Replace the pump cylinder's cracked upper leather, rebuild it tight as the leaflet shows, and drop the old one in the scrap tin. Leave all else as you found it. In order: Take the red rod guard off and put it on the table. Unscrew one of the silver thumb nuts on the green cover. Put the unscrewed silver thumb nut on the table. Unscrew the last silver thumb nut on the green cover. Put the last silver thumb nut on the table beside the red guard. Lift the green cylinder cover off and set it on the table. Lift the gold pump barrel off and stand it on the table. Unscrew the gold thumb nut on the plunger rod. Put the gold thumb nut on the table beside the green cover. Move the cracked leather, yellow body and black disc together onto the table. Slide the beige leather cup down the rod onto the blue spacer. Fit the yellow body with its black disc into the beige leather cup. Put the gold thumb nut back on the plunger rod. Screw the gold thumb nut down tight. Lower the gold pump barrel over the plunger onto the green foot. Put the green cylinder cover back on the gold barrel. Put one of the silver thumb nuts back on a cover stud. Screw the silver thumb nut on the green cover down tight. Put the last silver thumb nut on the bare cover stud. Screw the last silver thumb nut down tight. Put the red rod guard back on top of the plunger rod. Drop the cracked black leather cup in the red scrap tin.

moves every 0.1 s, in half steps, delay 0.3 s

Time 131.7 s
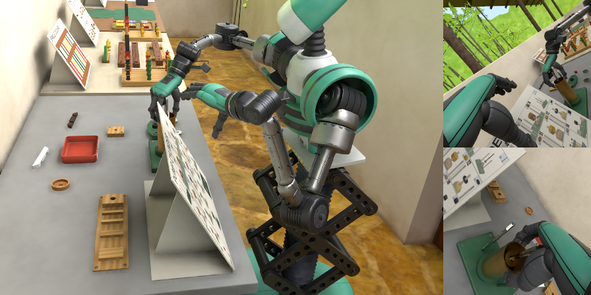C527 R466641569500600500432500427050t515514624i524580625m506579625r490540563l479540557e513595667 L497605495460580546553560440096t515512623i521394624m504394625r487393622l472396602e564655468

R501482499r500500497l500500498
R501472499e498484496
R501458499r500501497l500501498
R500446500
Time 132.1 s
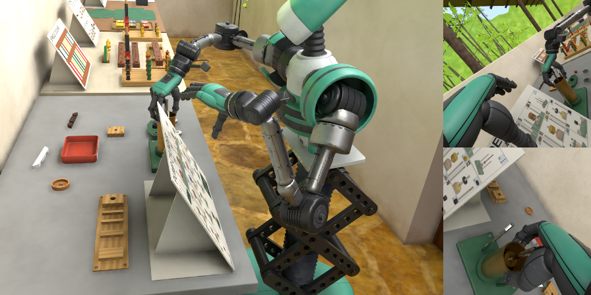C527 R466639569500600500432500427050t515514624i525580625m506579625r490540560l479540555e513595667 L497605495460580546553560440096t515512623i521394624m504394625r487393622l472396602e564655468

R501440501
R501438501i497483497r499501499l500501498
R500440500
R501438499
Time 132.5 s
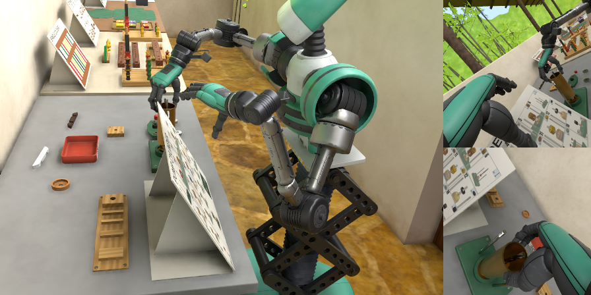C527 R466629569500600500432500427050t515514624i525580625m506579625r490541557l478541553e512591667 L497605495460580546553560440096t515512623i521394624m504394625r487393622l472396602e564655468

R501438499r500502499
R500428500e497468492
R501414501
R503408500
